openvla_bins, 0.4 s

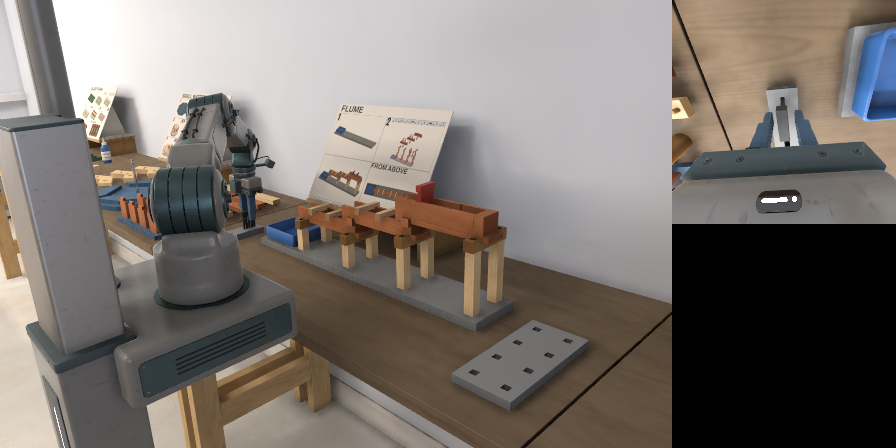R -264 -28 1667, 5 95 32, 65 21 -73, 30. Base. Camera 548, -5 -95 -32

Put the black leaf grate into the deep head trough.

128 129 128 128 128 128 14 128 128 128
